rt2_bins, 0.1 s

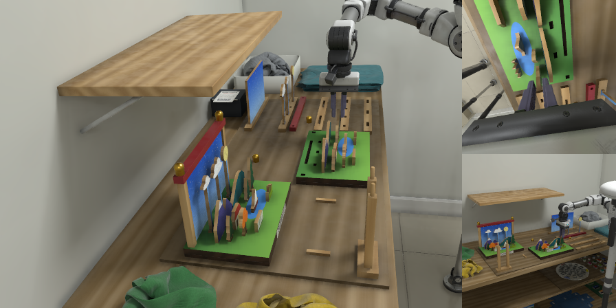R 609 179 117, 0 1 -100, 100 3 0, 15. Base. Camera 514 1434 635, 30 -84 -45, -95 -29 -9

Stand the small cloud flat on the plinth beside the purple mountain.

0 129 123 142 130 128 128 220 128 128 128
